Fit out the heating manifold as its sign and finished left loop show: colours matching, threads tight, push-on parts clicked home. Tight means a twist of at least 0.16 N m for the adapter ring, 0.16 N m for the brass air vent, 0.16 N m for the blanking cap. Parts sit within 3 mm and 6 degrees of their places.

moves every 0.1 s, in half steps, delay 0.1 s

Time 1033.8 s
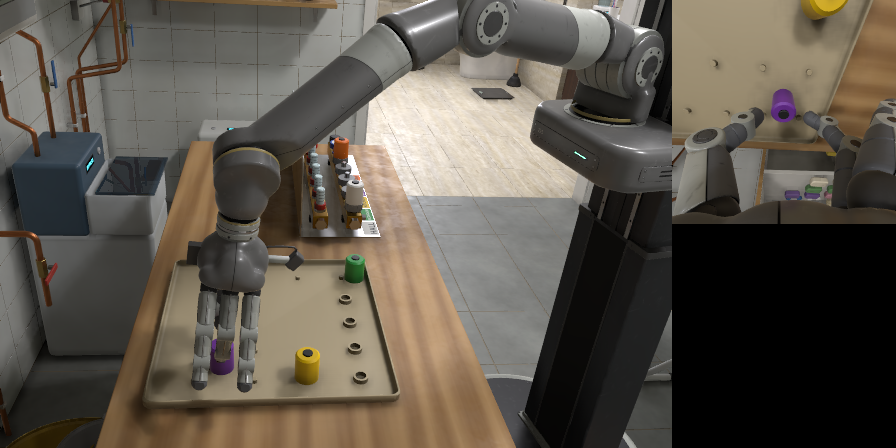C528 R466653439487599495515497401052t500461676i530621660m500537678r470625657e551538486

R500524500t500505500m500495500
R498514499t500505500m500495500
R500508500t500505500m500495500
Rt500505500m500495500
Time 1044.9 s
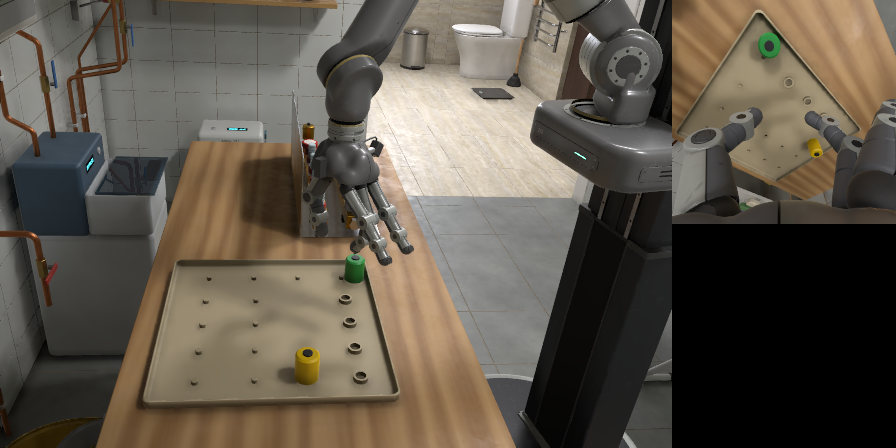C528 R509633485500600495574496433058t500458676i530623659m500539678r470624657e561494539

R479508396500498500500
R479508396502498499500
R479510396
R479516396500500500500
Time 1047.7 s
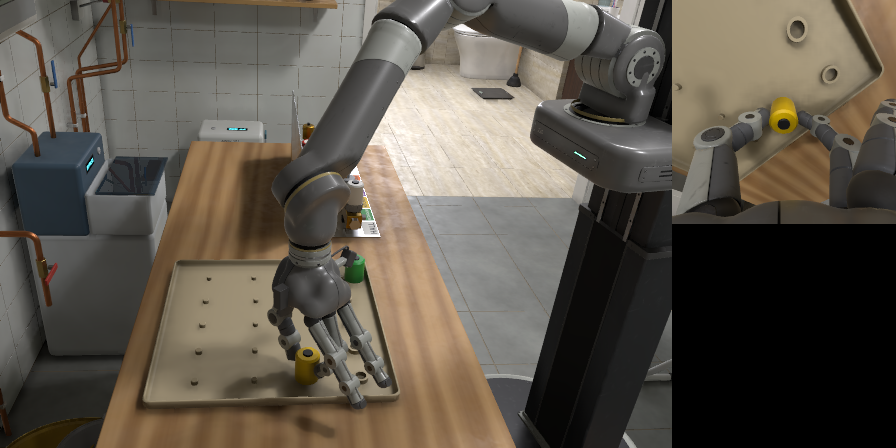C528 R499658435502600498575497434033t500470676i530622660m500526678r470624658e546531501

R500498500i500492507r500492506
Rt500526490i500492506m500463483r500492506
R500492500i500493505r500492506
R500484500i500494504r500492505
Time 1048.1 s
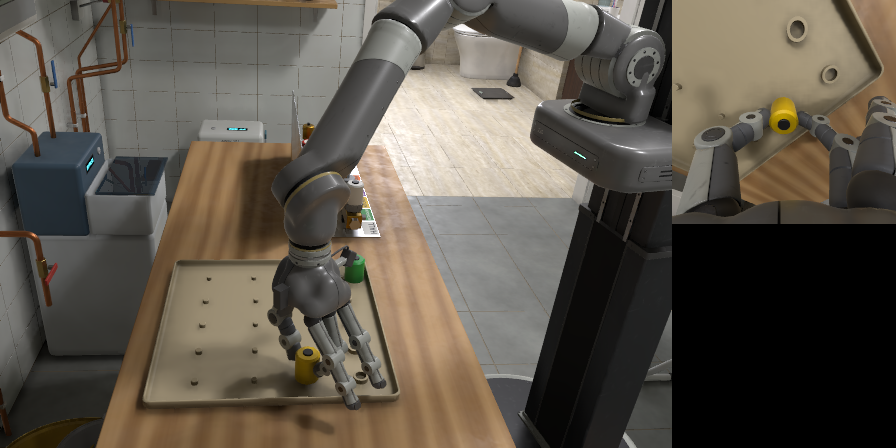C528 R499658435502600498575497434031t500472676i530612667m500525677r470614666e546531501

R500472508i500494504m500462483r500492505
R504460526r500492505
R504452549i500496502r500492505
R507456577
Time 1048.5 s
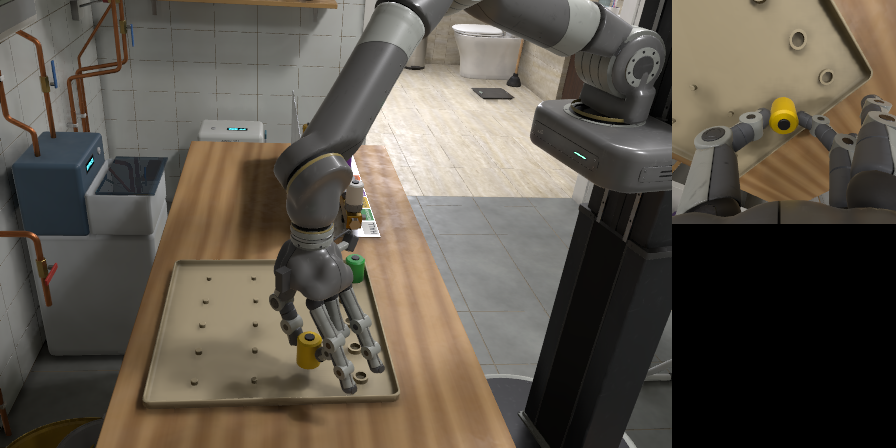C528 R499651439502600498575497434031t500472676i530606671m500525677r470604672e547526503

R510464595
R512470603i500496502r500498501
R512472603499502498500
R513474605i500495502
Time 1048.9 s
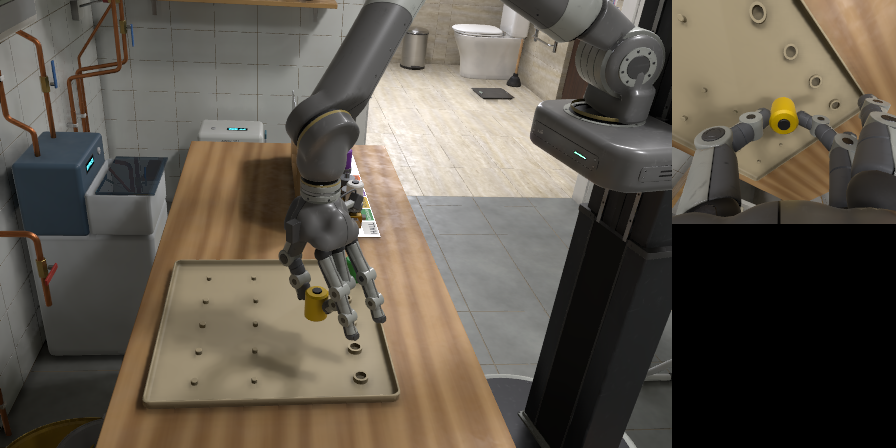C528 R501644460502600497575497433031t500472676i530602673m500525677r470599675e549513517

R513476605
R510476603i500496502r500499500
R510476603i500496502
R512478603
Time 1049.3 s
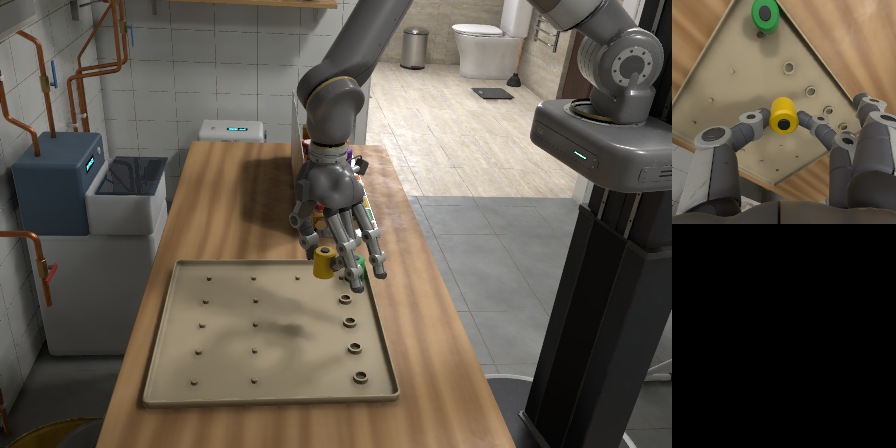C528 R504638483502600497574496433031t500472676i530597675m500525677r470598675e554502532

R513478605502502499500r500497501
R510476603
R510476603
R512478603
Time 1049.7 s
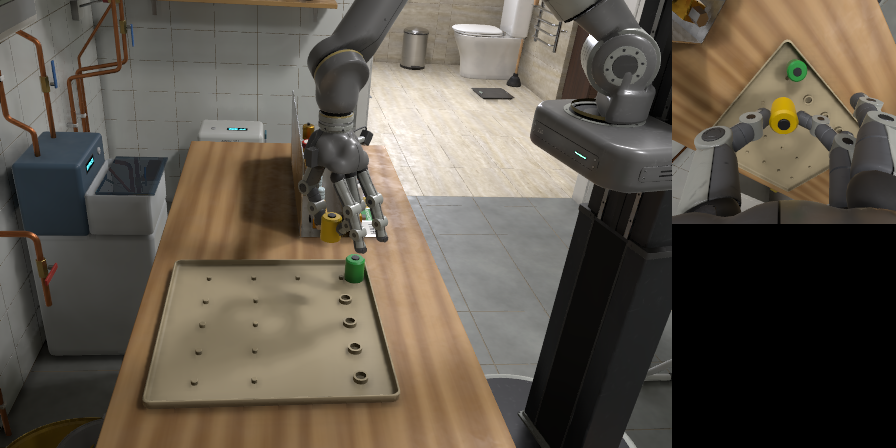C528 R506633506502600497574497432030t500472676i530595677m500525677r470595676e561495546

R513478605
R512476603501502498500
R510476603
R512478603
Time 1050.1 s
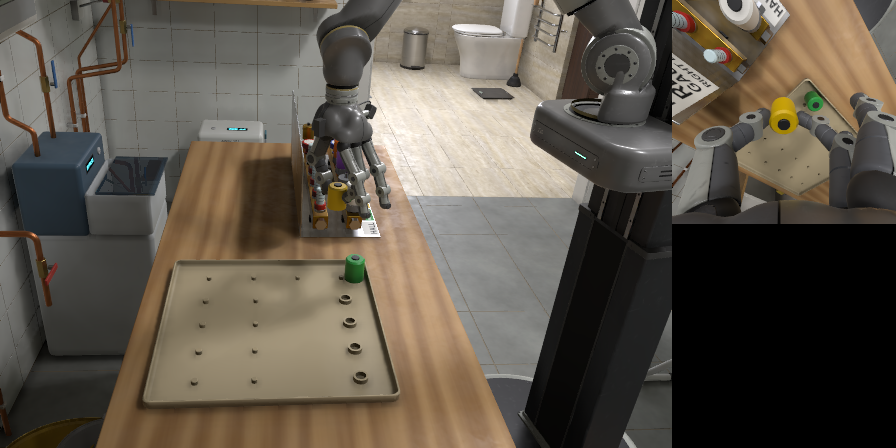C528 R509628529502600497573496432030t500472676i530595677m500525677r470595676e570489557

R512478603
R512476603e539490547
R510476603500502500500
R511478605
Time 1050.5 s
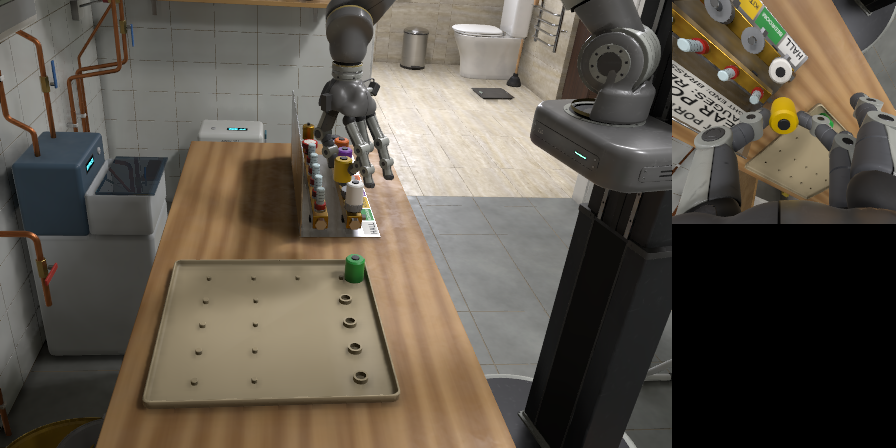C528 R511623551503600498573496432030t500472676i530595677m500525677r470595676e578486568

R513482605
R510490603
R510502603
R512518601
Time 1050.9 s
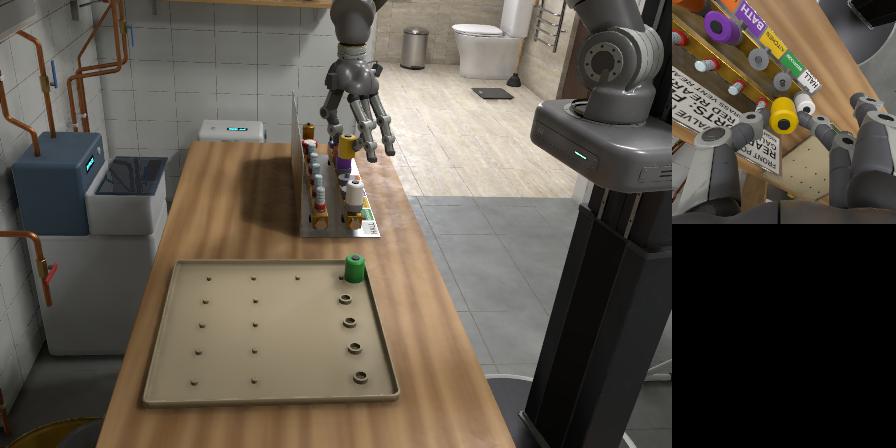C528 R514620575502600497573496431030t500472676i530595677m500525677r470595676e586486576

R511538586
R507558557
R503564530502502499500
R499552511
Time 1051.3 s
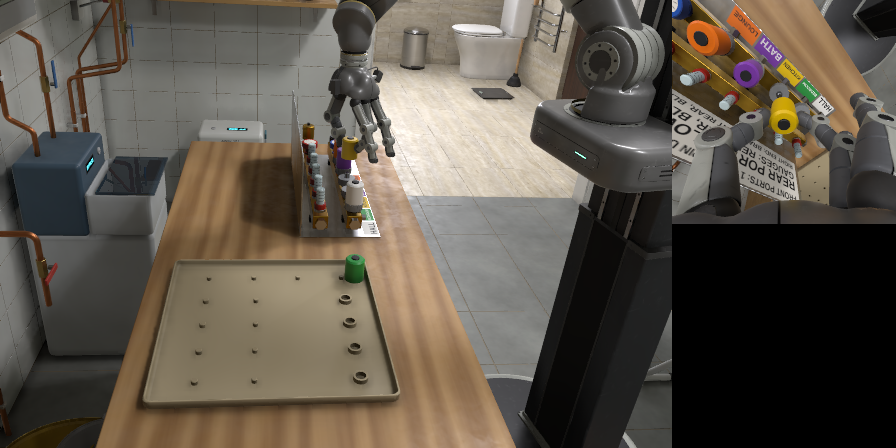C528 R516630591503600497572496431030t500472676i530595677m500525677r470595676e586492585

R501532502
hold
hold
hold
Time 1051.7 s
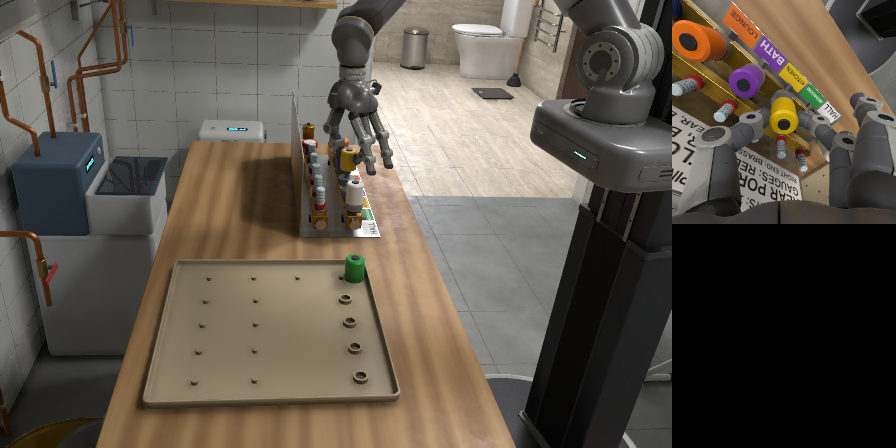C528 R516636592503600498572496431030t500472676i530595677m500525677r470595676e582496588

hold
R500502500
R500506500501500502500
R498510499
R498512499501500502500
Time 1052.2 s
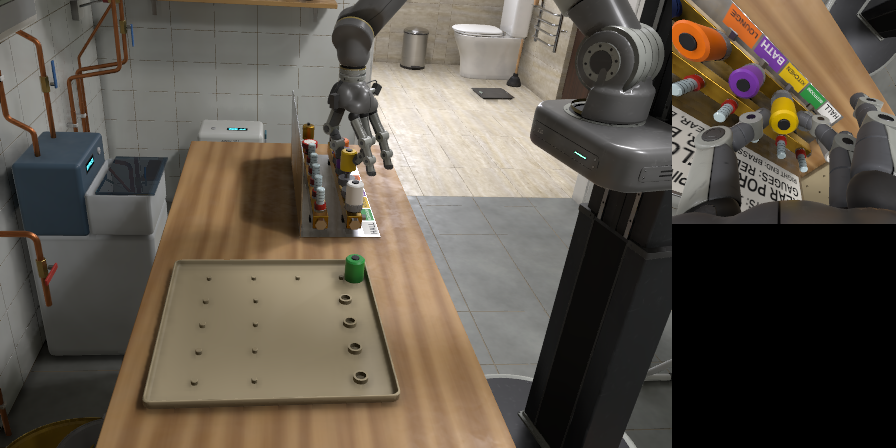C528 R516637592502600498572497431030t500472676i530595677m500525677r470595676e582496588

R498510501
R500510500
R500510500
R499512498
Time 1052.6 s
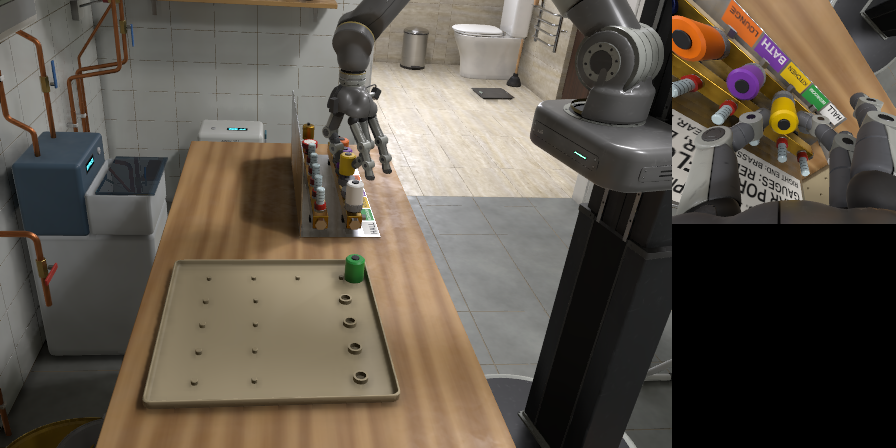C528 R515639592502600498572498431030t500472676i530595677m500525677r470595676e581497588

R500510500
R500508500
hold
hold
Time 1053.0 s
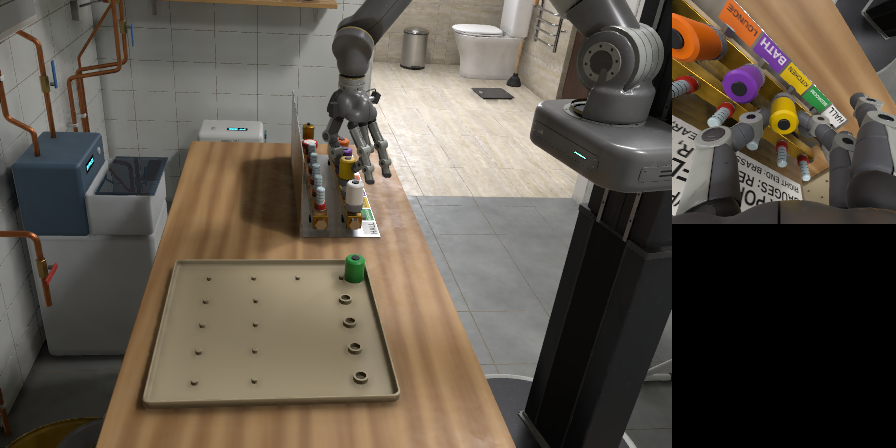C528 R515641592502600498572498431031t500472676i530595677m500525677r470595676e580499589

R500512500
R500524500t500528488m500459480
R502532499t500528488m500458479
R502538499m500457479
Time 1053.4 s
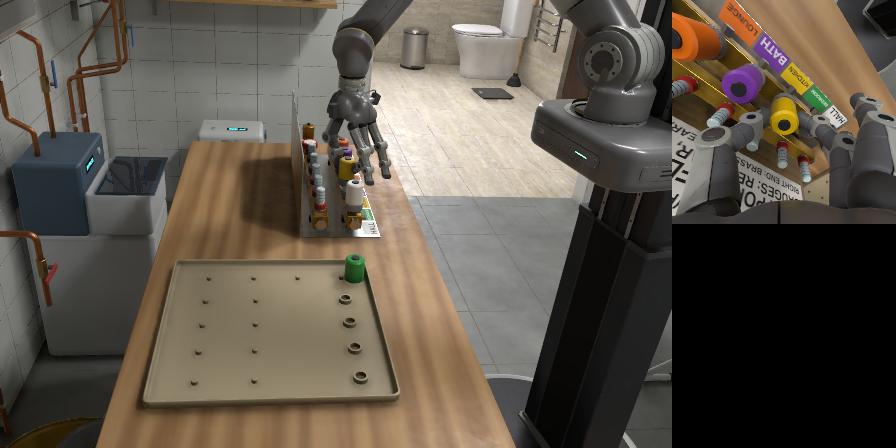C528 R515642592501600498572498431030t500472675i530595677m500526677r470595676e579499589

R501538498m500457480
R501534498
R501522498
R501510498
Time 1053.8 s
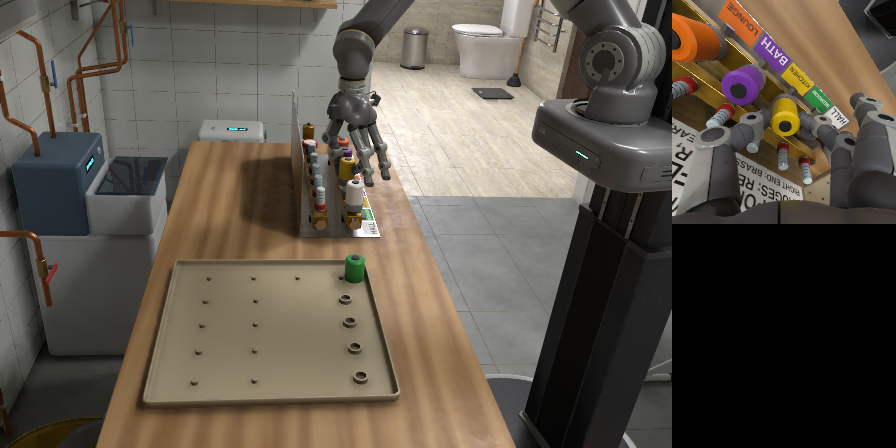C528 R515643592501600499572498431030t500474674i530595677m500527676r470595676e579500589

R501500498
R501494498
R501494498
hold
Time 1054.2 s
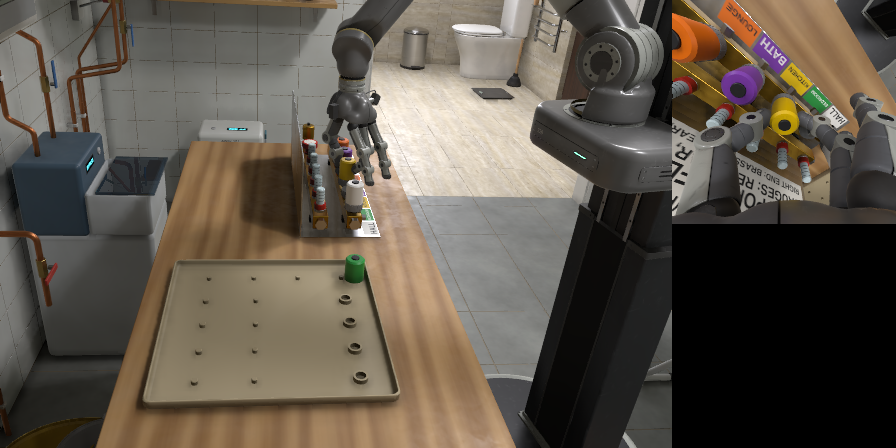C528 R515642592502600498572497431030t500472675i530595677m500526677r470595676e580499589

hold
Rt500515495m500477492
R499494498t500501500m500499500
Rt500499500m500501500
Rt500498500m500502500
Rt500497499m500503499
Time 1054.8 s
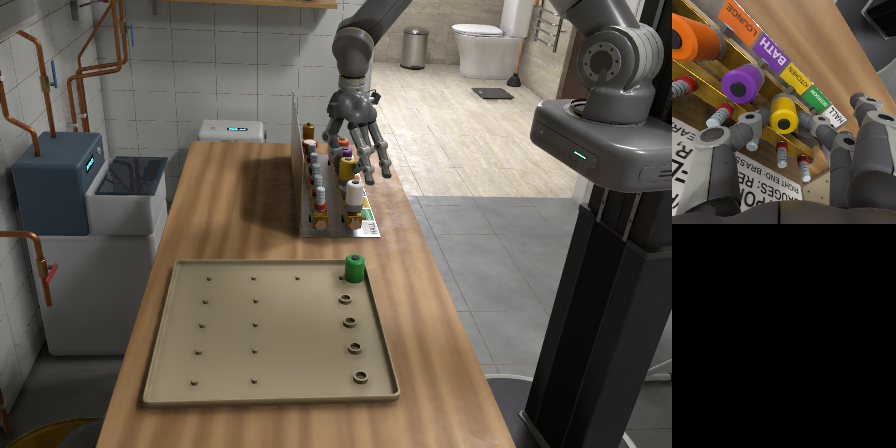C528 R515642592502600498572497431034t500470676i530595677m500527678r470595676e580499589

hold
hold
R501492502t500493500i500510495m500508500r500510495
R500480500t500491501i500517491m500509501r500517491
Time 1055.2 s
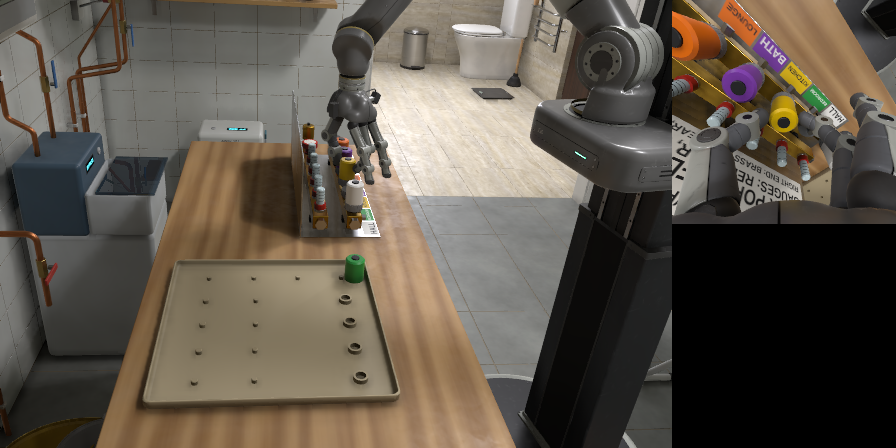C528 R515641591502600498572498431039t500467675i530595677m500530677r470595676e580498588

R500460494i500523486m500508501r500517490
R501444483i500518487r500516489
R503448453500502500500i500510492r500513490
R504464422i500505496r500510492
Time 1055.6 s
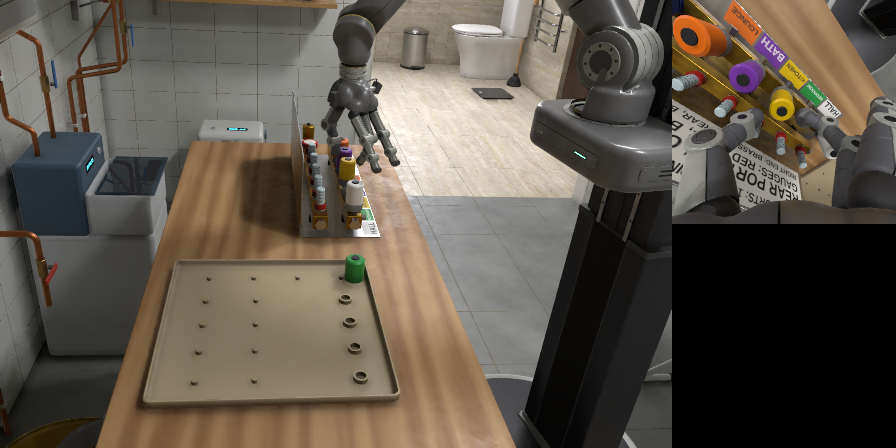C528 R515633590501600498572498431056t500459676i530618663m500539678r470614666e584493586

R505482405t500499500m500501500r500506495
R504496401499502498500
R505504398i500505496
R505510398i500504496
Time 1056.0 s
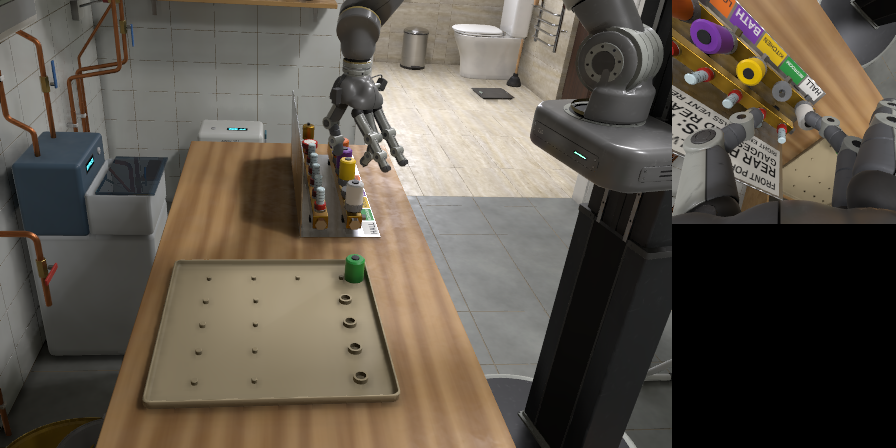C528 R516628571501600498571498430058t500458676i530621661m500539678r470624658e583487576

R503512399
R503512399
R506514400500502500500
R506516400
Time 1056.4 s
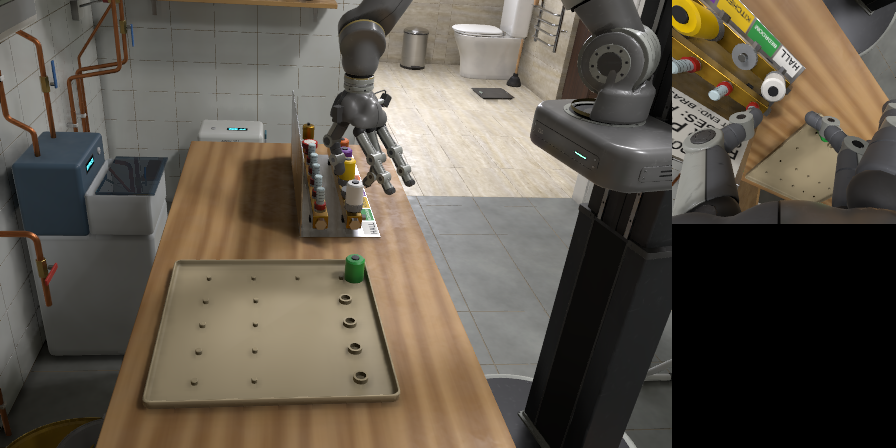C528 R517631548502600498571497429058t500458676i530624657m500540678r470624657e578486566

R506518400498502499500
R504520403
R503526405
R503534407
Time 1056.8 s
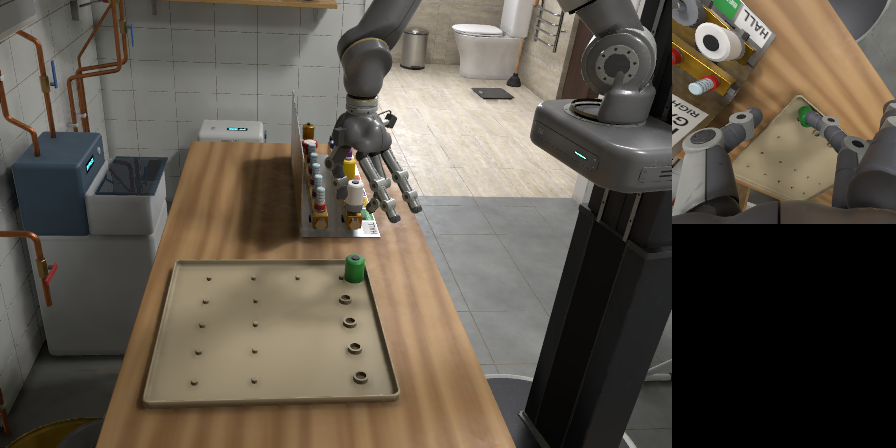C528 R518634526502600498569497428058t500458676i530625657m500540678r470624657e571488556

R504544422500502500500
R503548441
R502544466
R501536489
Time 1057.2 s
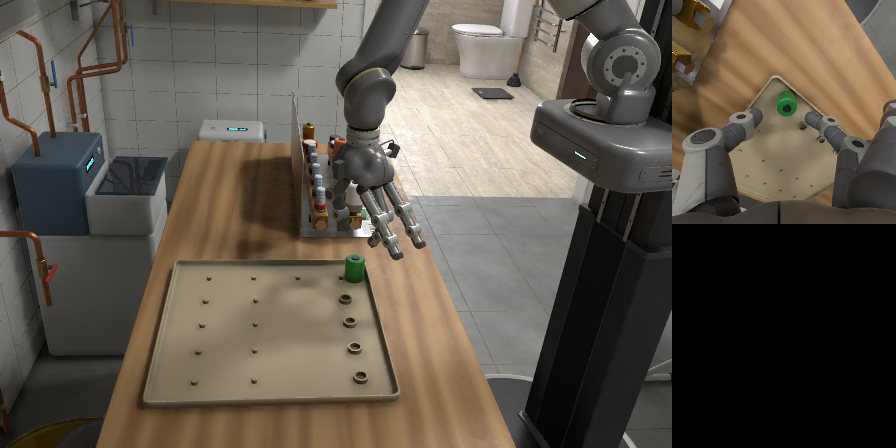C528 R519644509503600498569497427058t500458676i530625657m500540678r470624657e562494545

R500520500
R500506500
R500500500
hold
R501502502t500504500m500496500
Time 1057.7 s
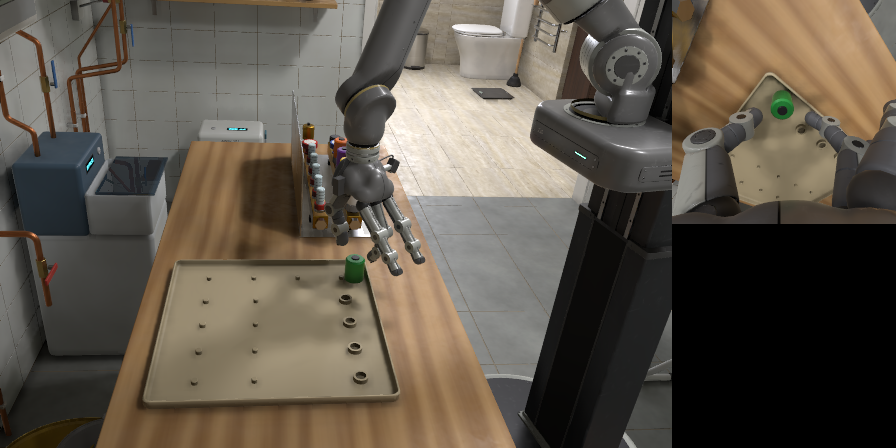C528 R519649508503600498569497427058t500458676i530625657m500540678r470624657e559497543

R500516500t500505500m500495500
R498530501
R498536499t500505500m500495500
R498534501t500505500m500495500
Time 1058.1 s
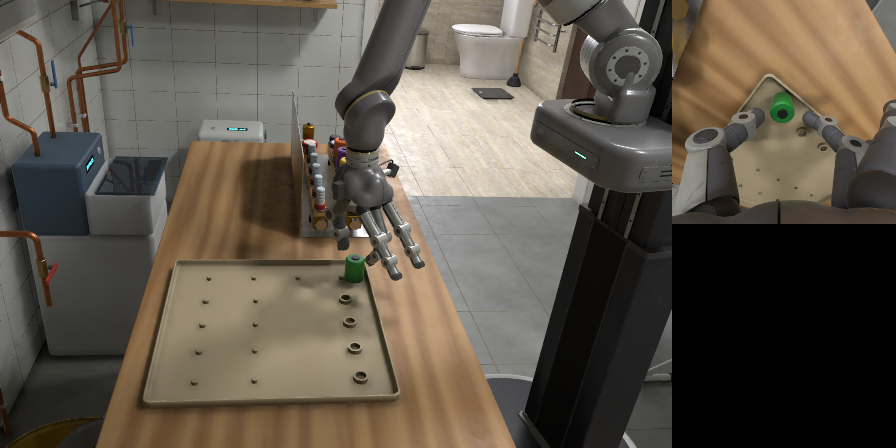C528 R519652508503600498569497427051t500462676i530625657m500536678r470624657e557499543

R500526500t500505500m500495500
R502516499t500505500m500496500
R500508500t500505500m500496500
Rt500505500m500496500
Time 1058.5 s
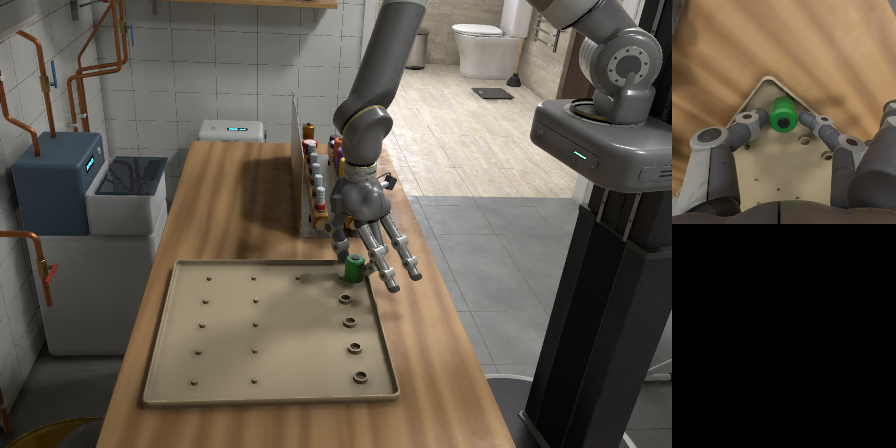C528 R519658508503600498569497427040t500467676i530625657m500530678r470624657e554503541

Rt500504500m500496500
Rt500503499i500499501m500494498
Rt500512496i500495505m500480493r500495504
Rt500522492i500493506m500467486r500493506
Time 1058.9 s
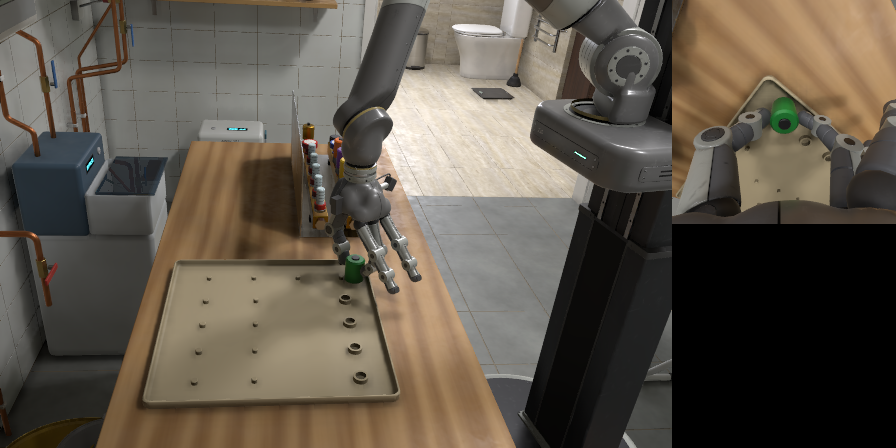C528 R519658508503600498569497427034t500470676i530625657m500528678r470624657e554503541

Rt500525490i500493506m500464483r500492506
R500498500t500525490i500492506m500463483r500492506
R500494500i500492506m500463484r500492506
R500488500i500492506r500492505
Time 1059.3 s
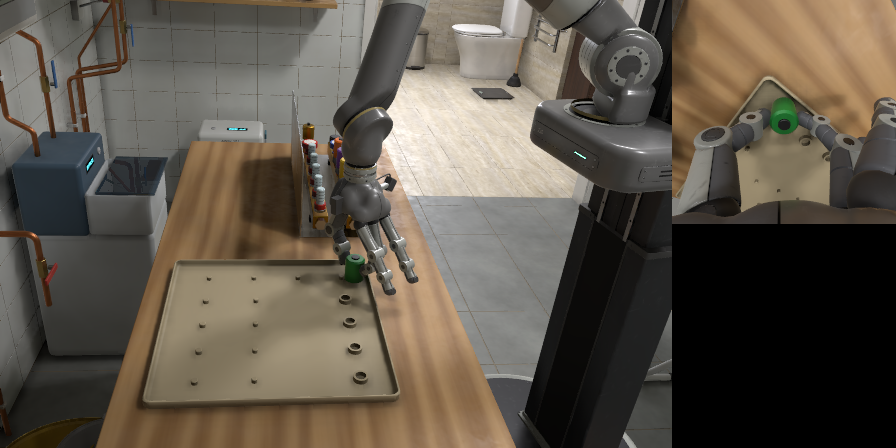C528 R519658508503600498569497427031t500472675i530617664m500526677r470615664e554503541

R501478502i500492505r500492505
R498462513i500492505r500492505
R495446525i500494504r500492505
R487438546500498500500i500494503r500492505
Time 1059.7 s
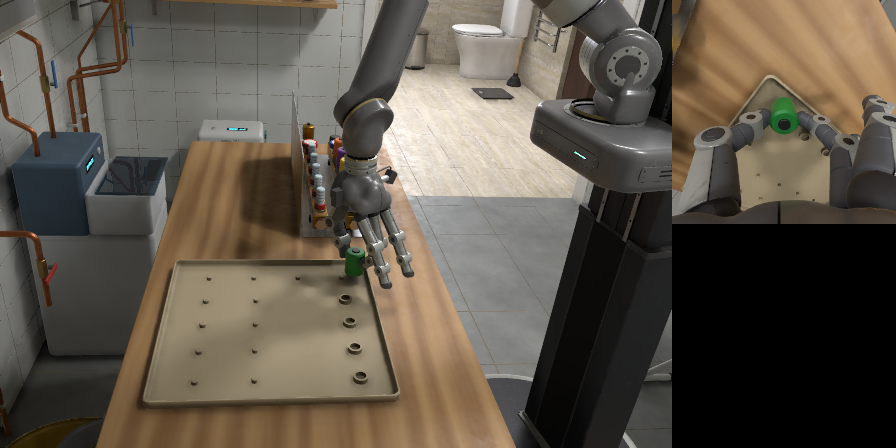C528 R519653509502600498569497427031t500472675i530606671m500526677r470606671e557500543

R482438566
R478440580
R477444582i500496502r500499500
R479448584500498500500e538484557
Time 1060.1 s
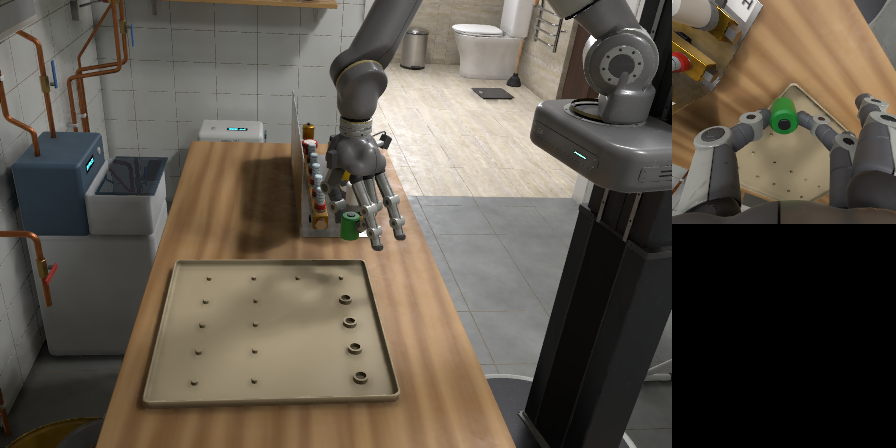C528 R515640522502600498569497428031t500472675i530600674m500526677r470598675e566492553

R482452587i500496502r500499500e537486554
R488458591499498498500r500498501e537486545
R495464593
R503472595500498500500
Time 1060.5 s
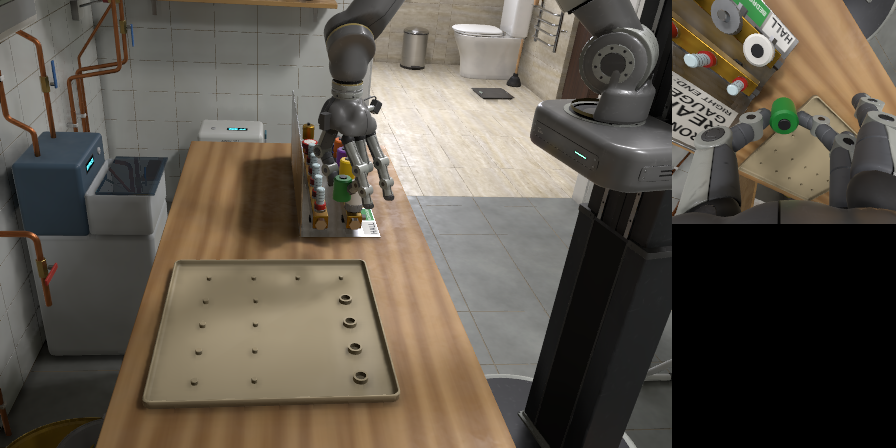C528 R511629541503600498571496429031t500472675i530596676m500526677r470597676e574488565

R512482597
R521496596
R526508593
R523528577500498500500
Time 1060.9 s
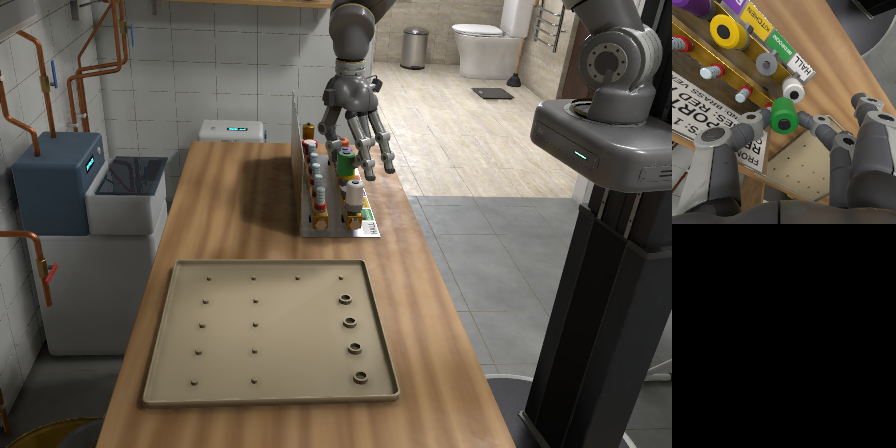C528 R513625562502600497571496430031t500472675i530596676m500526677r470596676e582487573

R519544557
R510546533
R502538512
R500520500
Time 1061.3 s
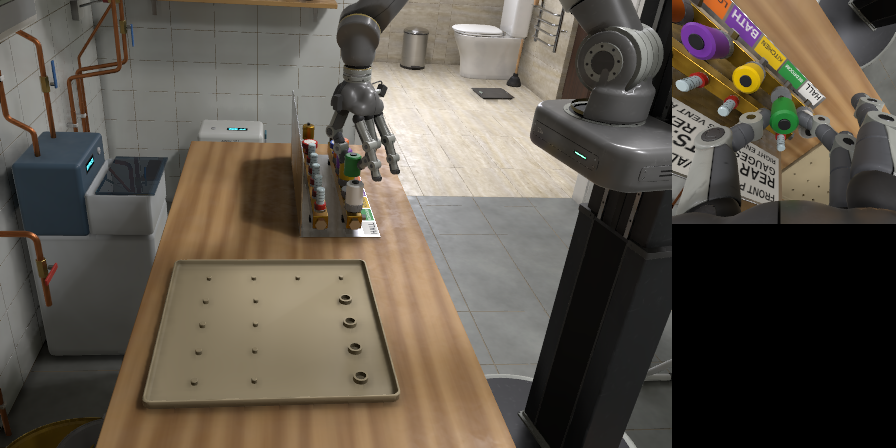C528 R517633575503600497572496431031t500472675i530596676m500526677r470596676e582491581

hold
hold
R500500500
hold
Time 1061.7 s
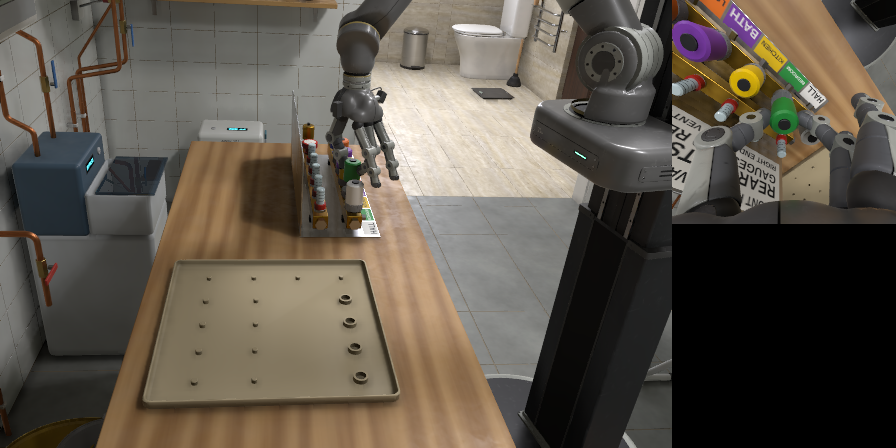C528 R517636575503600497572496431031t500472675i530596676m500526677r470596676e581492581

hold
R500502500
R500506500502500499500
R498510501
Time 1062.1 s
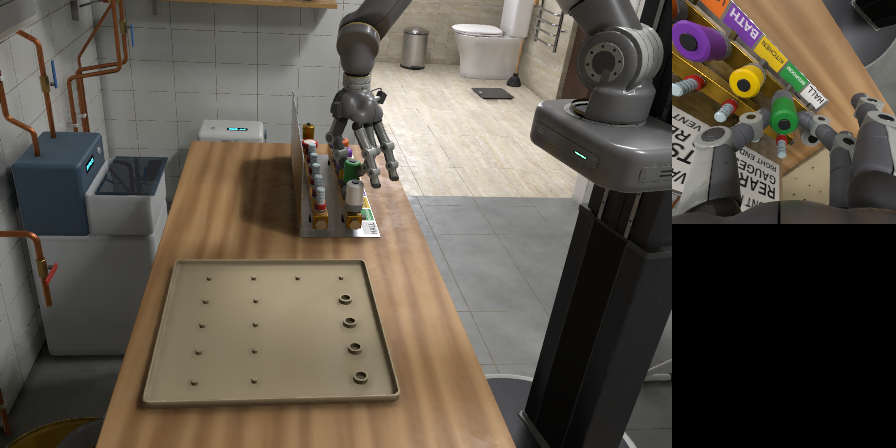C528 R517636576503600497572496431031t500472675i530596676m500526677r470596676e580492581

R498510499
R500510500
R500510500
R500510500
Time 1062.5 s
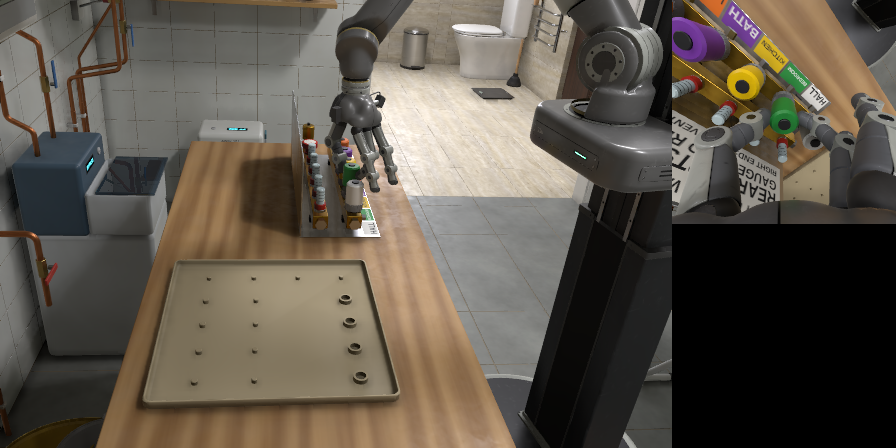C528 R517639576503600498572497431031t500472675i530596676m500526677r470596676e579494581

R500510500
R502512499
R502510499
R500504500
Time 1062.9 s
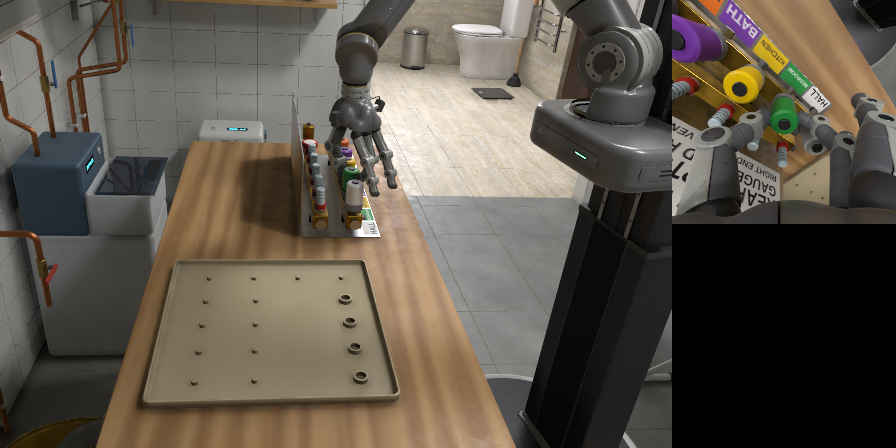C528 R517641575503600498572497431031t500472675i530596676m500526677r470596676e577495581

hold
hold
R500512500
R500524500t500527489i500498500m500459480r500499500
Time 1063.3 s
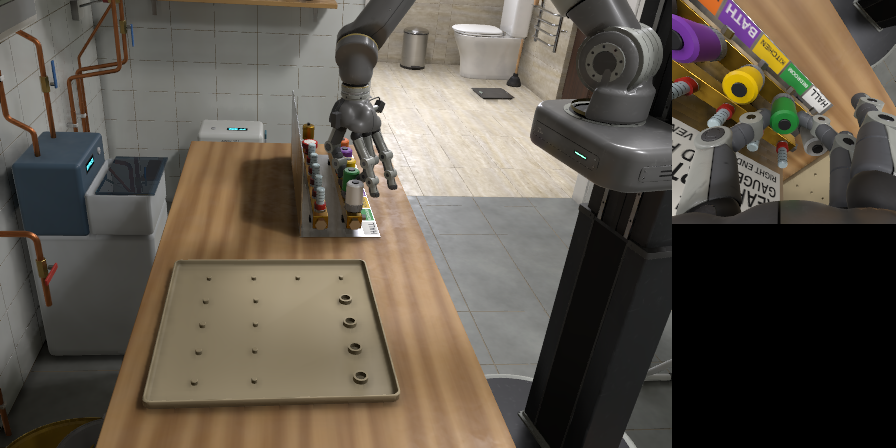C528 R517642576503600498572497431030t500472675i530596676m500526677r470596676e577495582

R500532500m500458480
R500536500t500527489
R502536499
hold
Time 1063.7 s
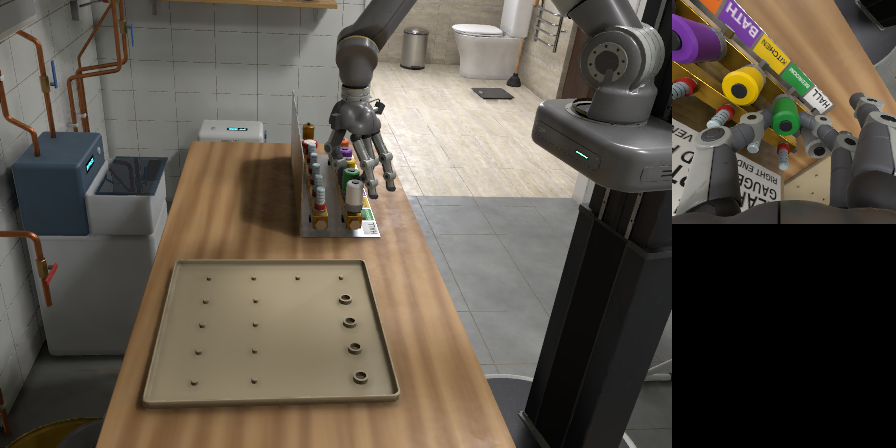C528 R517643576502600498572497430030t500474673i530594676m500527676r470594676e576496582

R501522498
R503510497
R501502498
R501496498
R501494498
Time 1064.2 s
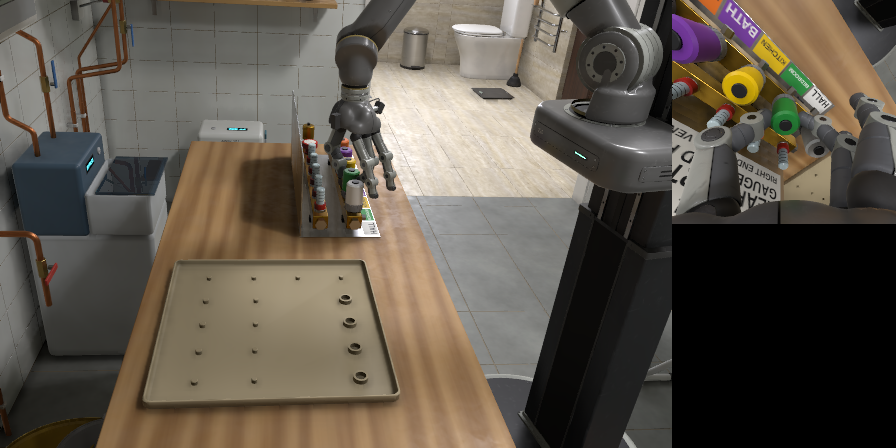C528 R517642576503600498572497431030t500474674i530594676m500527676r470595676e577496582

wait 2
Rt500521492m500468487
R500496500t500507498m500488497
Rt500499500m500501500
R500496500t500498500m500502500
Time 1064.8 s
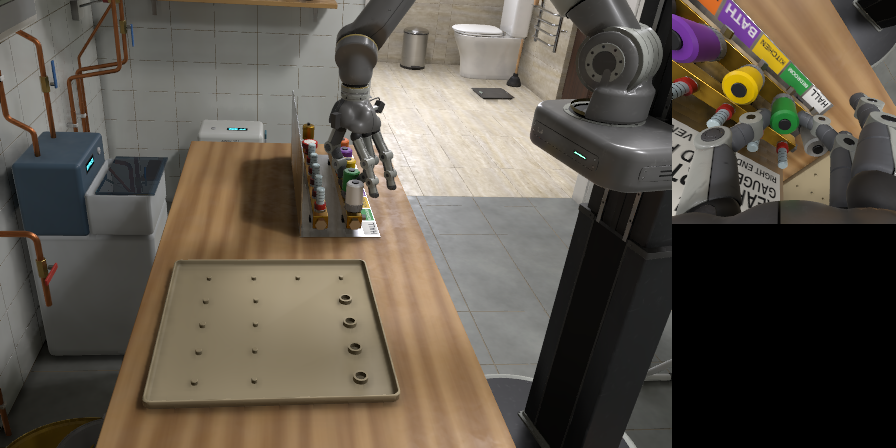C528 R517642576503600498572496431032t500472675i530594676m500527678r470595676e577496582

Rt500497500m500503500
hold
Rt500498500i500502499m500502500r500502499
R500496500t500493500i500512494m500507500r500511494
R500488500t500484500i500517491m500515500r500519489
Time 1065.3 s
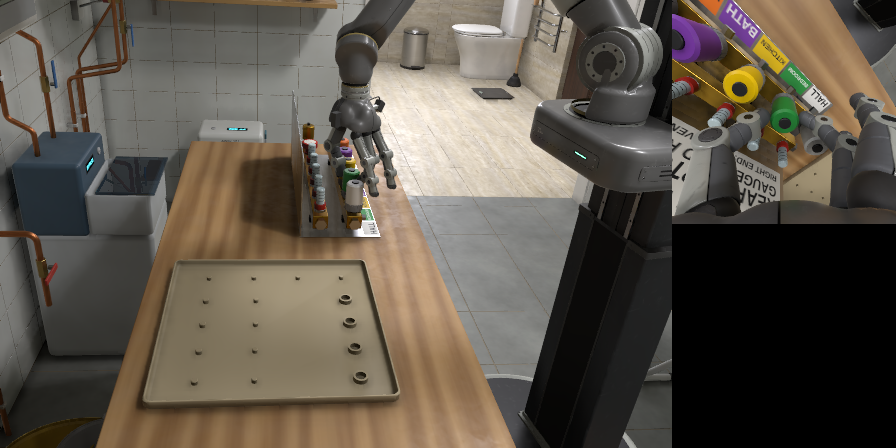C528 R517641576503600498572497431039t500468675i530594676m500530678r470595676e577495581

R502472499t500483500i500521488m500516500r500520488
R505452503501500502500i500518488r500518488
R511432509i500512491r500511492
R519418515i500507494r500507494
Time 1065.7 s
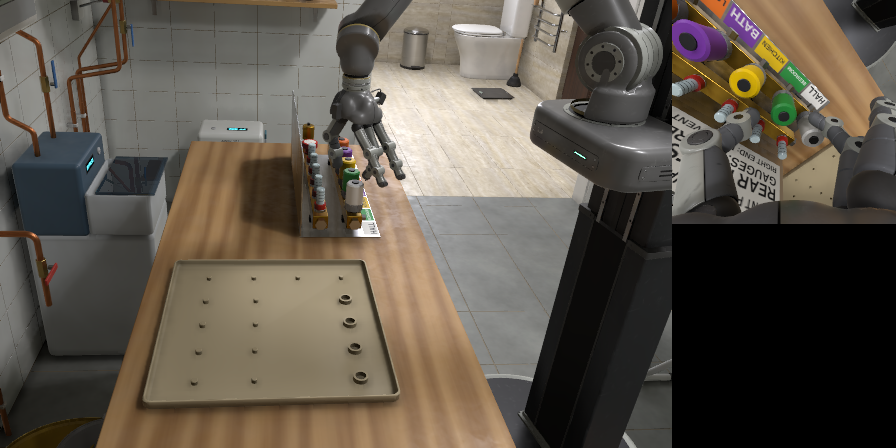C528 R517635576502600498572497431070t500453675i530617663m500546678r470617663e581491580

R527412521502500499500
R532408524502500501500
R532412524
R530422524t500499501i500501499
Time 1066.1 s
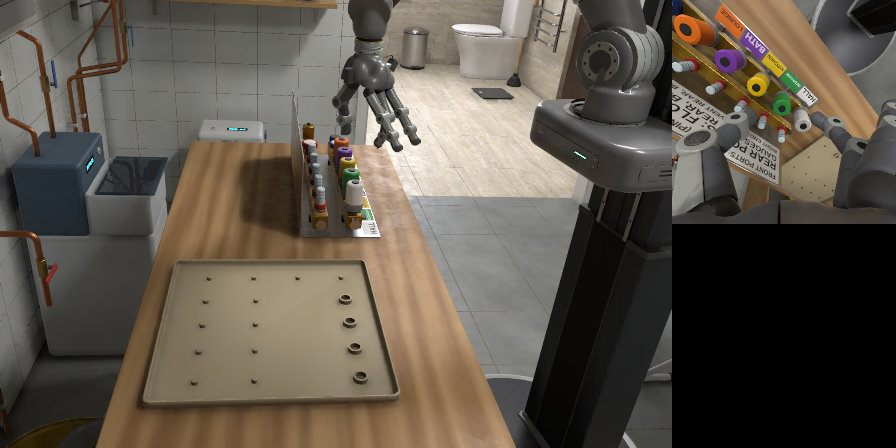C528 R522616580501600500572499431074t500450675i530624658m500548678r470624658e595480575

R525436522500500500500
R517452516
R512470511
R506488505
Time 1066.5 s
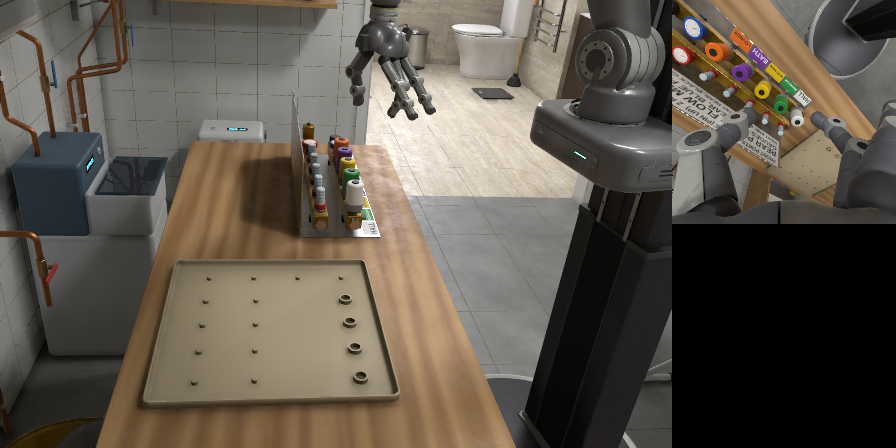C528 R528601585500600500572500431075t500449676i530624657m500548678r470624657e606473568

R501498502
hold
hold
hold
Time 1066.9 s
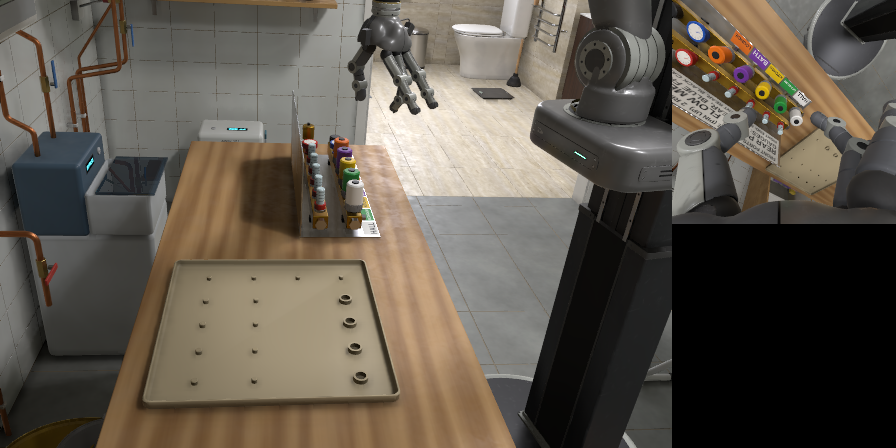C528 R529599585500600500572500431075t500449676i530624657m500548678r470624657e607472568

hold
hold
hold
hold
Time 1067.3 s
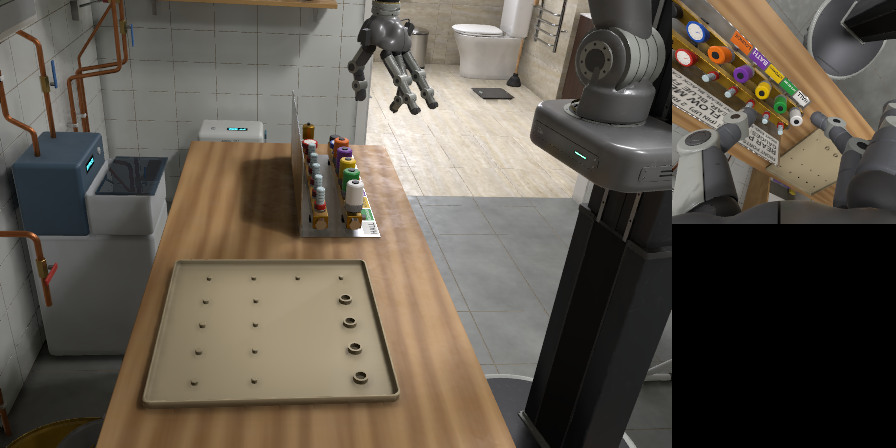C528 R529600585500600500572500431075t500449676i530624657m500548678r470624657e607472568

hold
hold
hold
hold
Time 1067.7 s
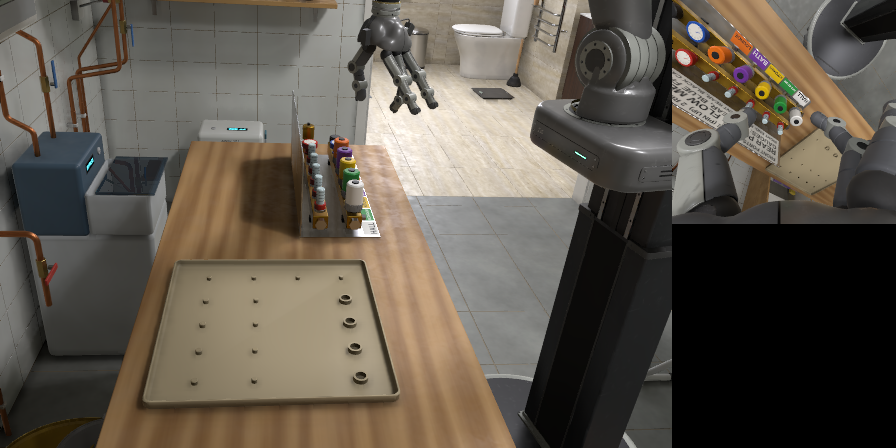C528 R529600585500600500572500431075t500449676i530624657m500548678r470624657e607472568

done
